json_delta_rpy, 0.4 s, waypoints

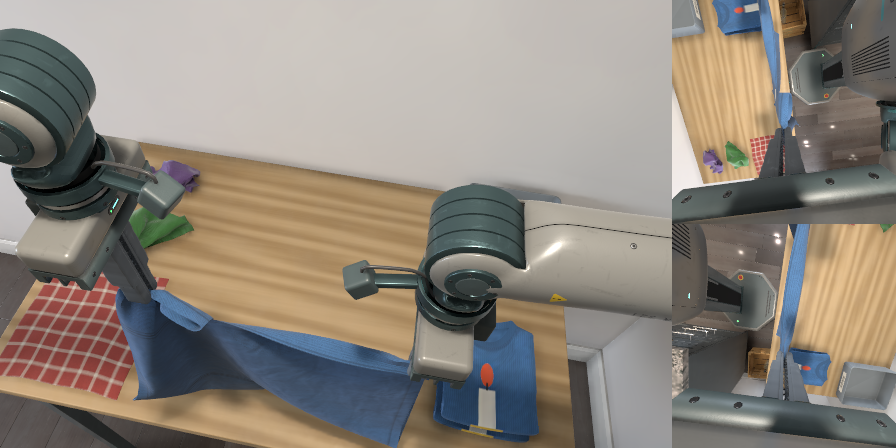R 368 -155 387, 0 0 -100, 100 -1 0, 4. L 363 161 475, 0 0 -100, -100 1 0, 4. Base. Camera 143 -81 961, 58 8 -81, 17 -98 2

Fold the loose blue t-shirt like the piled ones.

{"right": {"position": {"x": -22.9, "y": -0.2, "z": 34.5}, "rotation": {"roll": -0.1, "pitch": 0.1, "yaw": 0.1}, "grip": 0.00}, "left": {"position": {"x": -15.3, "y": 0.5, "z": 34.7}, "rotation": {"roll": -0.1, "pitch": 0.1, "yaw": 0.1}, "grip": 0.01}, "base": {"forward": -0.2, "left": 0.1, "turn_left": 0.0}}
